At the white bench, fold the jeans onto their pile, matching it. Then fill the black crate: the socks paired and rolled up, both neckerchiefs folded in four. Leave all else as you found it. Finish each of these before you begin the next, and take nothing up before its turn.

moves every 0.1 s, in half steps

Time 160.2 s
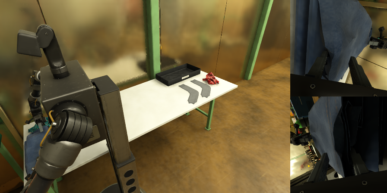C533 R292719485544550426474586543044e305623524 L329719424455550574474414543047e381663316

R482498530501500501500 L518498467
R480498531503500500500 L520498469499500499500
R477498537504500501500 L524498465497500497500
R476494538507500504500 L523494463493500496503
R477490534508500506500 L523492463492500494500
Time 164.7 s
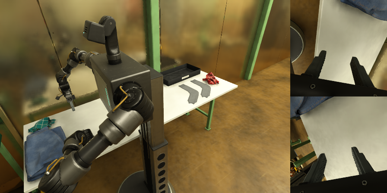C533 R340703530531579447460561568055e366601568 L396703437468579553460438568054e417638336

hold
hold
hold
hold
hold
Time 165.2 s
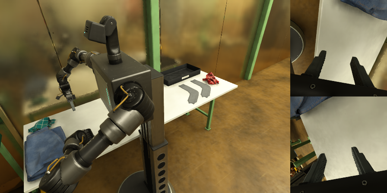C533 R340703531531579447460561568055e366601568 L396703437468579553460438568054e416638336

hold
hold
B505500500
B514500500
B526500500
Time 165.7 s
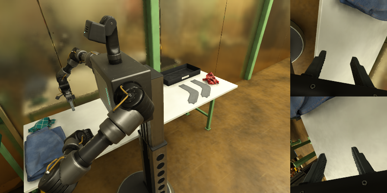C533 R339703530531579447460561568055e364601567 L395703436468579552460438568054e414638335

B537500500
B547500500
B555500500
B561500500
B564500500
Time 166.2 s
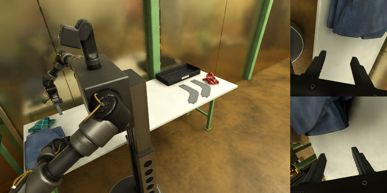C533 R315703517531579447460561568055e341601554 L371703424468579553460438568054e391638323

B565500500
B564500500
B561500500
B554500500
B546500500
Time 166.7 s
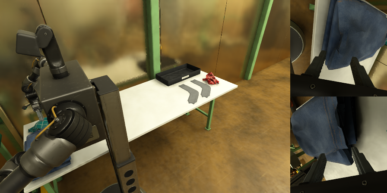C533 R285703501532579447460561568055e311601538 L341703408469579553460438568054e362638307

B537500500
B526500500
B514500500
hold
hold
